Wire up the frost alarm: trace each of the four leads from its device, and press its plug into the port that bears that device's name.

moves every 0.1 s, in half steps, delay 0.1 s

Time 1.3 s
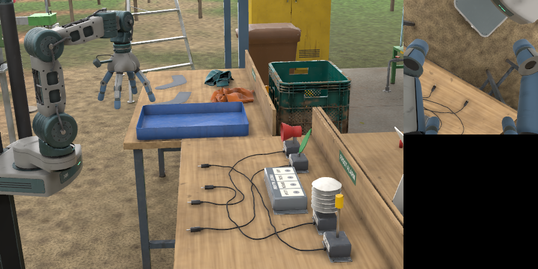C520 R428629713500600500519500598160t500407658i593500658m500593658r407500658e377573665

hold
hold
R497514476504492500500t500503500i497500500m500497500r503500500
R494528450508480502500t500512500i488500500m500488500r512500500
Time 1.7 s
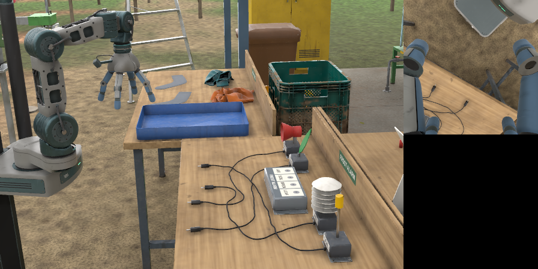C520 R428630713500600500518500598160t500407658i593500658m500593658r407500658e377573666

R489542420512468501500
R488548412516460501500t500511500i489500500m500489500r511500500
R489534442512472499500t500511499i490500499m500490499r510500499
R495512478504490500500t500511500i489500500m500489500r511500500
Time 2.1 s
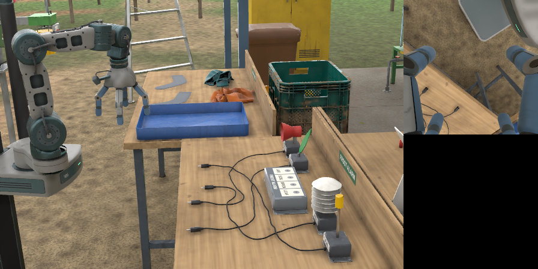C520 R426639698498600510495490599141t500420658i580500658m500580658r420500658e367573659

Rt500511500i489500500m500489500r511500500
Rt500512500i489500500m500489500r511500500
Rt500512500i489500500m500489500r511500500
Rt500511500i489500500m500489500r511500500
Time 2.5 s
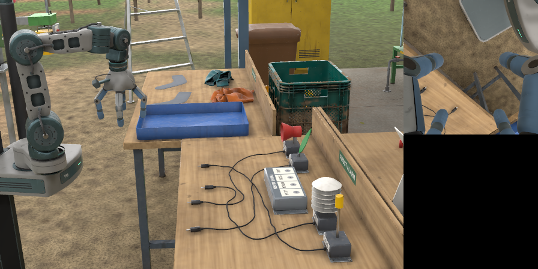C520 R426639697498599510493490599114t500435658i568500658m500568658r432500658e365573658

Rt500512500i489500500m500489500r511500500
Rt500512500i489500500m500489500r511500500
R502500500500504500500t500512500i488500500m500488500r512500500
R510504498500510502500t500512500i488500500m500488500r512500500
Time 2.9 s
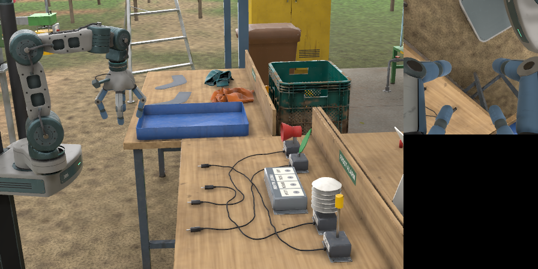C520 R426639697498599510494490599087t500449658i555500658m500555658r445500658e365573658

R518508493498518504500t500512500i488500500m500488500r512500500
R526512489498528506500t500513500i487500500m500487500r513500500
R531516487496538506500t500513500i487500500m500487500r513500500
R539520482494548508500t500506500i487500500m500487500r513500500
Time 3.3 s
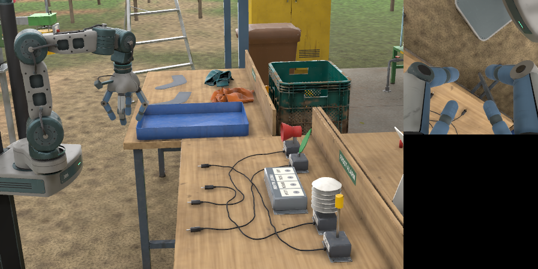C520 R430641695496599509510491599058t500465658i541500658m500541658r459500658e368573660

R545524480494556510500t500503499i495500499m500495499r505500499e539500522
R549528476492564510500t500509497i488500496m500488496r512500496e541500526
R551532472491572512500t500501499i498500499m500498499r502500499e545502526
R551534466489578513500t500508497i485500495m500485495r515500495e553502524
